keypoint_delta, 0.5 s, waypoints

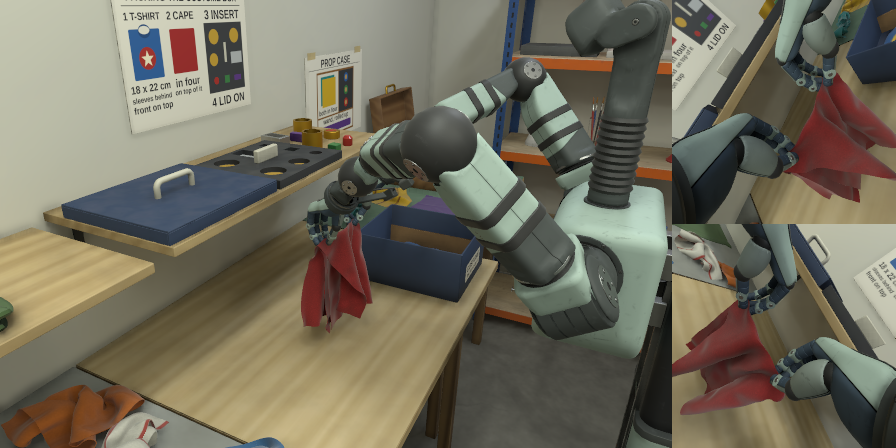R 37 438 1060, -10 99 0, -99 -10 5, 0, tips 14 37 103, 18 48 105, 4 47 105, -11 42 102. L -20 437 961, -6 99 9, 59 11 -80, 0, tips 13 -35 103, 17 -48 105, 4 -47 105, -10 -43 103. Base. Camera 693, 0 39 92, 100 0 0

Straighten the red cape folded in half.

R493499486505501499496500499t501511495i499489496m500497499r500500500 L494499488496500503502501496t502488495i500510497m499502499r500500500 B500500500
